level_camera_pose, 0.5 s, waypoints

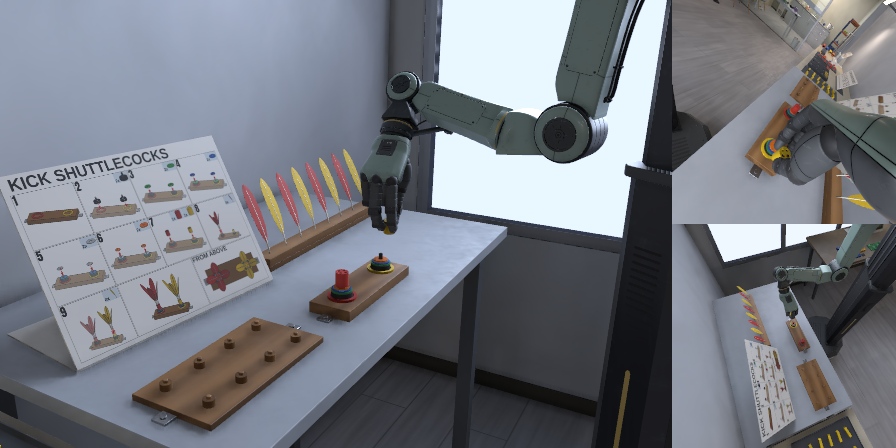R 109 400 1235, 1 100 1, -44 1 -90, 12, tips 20 41 148, 31 71 150, 7 72 149, -13 51 68. Base. Camera 1344, 0 31 95, 100 -1 0
R527600559501600501456501410012t500500500i500500500m500500500r500500500 B500500500

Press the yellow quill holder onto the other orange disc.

R523601549501600500470501405000t503527490i498486495m500486494r500499500
